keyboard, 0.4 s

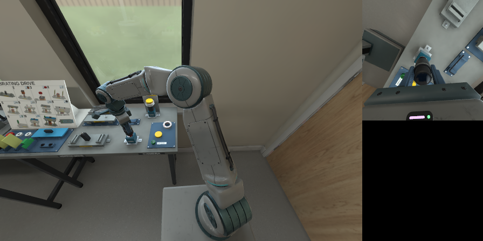R -289 496 415, -1 100 2, -65 -2 76, 42. Base. Camera 1420, 0 73 69, 100 0 0

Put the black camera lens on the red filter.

> a1 f11 s1 x10
